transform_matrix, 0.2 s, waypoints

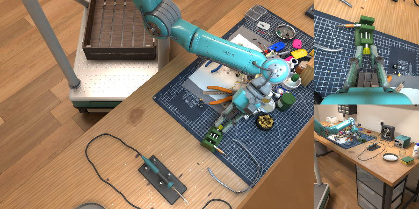R 789 448 33, 45 -58 -68, -52 -79 33, 16. Camera 1132 247 858, -45 -1 -89, -1 100 -1
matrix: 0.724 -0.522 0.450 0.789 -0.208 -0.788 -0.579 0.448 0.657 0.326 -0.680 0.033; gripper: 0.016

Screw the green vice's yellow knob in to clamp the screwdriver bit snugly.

matrix: 0.589 -0.553 0.589 0.787 -0.400 -0.833 -0.382 0.443 0.702 -0.010 -0.712 0.031; gripper: 0.010
